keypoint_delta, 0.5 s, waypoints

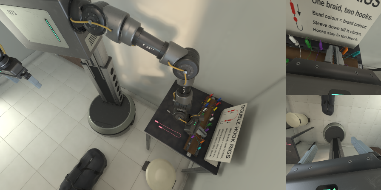R -532 501 355, 0 100 0, -97 0 25, 110. L 336 838 204, 71 54 -45, -53 0 -85, 7. Base. Camera 1689, -2 87 49, 100 3 0

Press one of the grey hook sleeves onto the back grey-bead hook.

R500500500 L500500499491502487507502513 B500500500
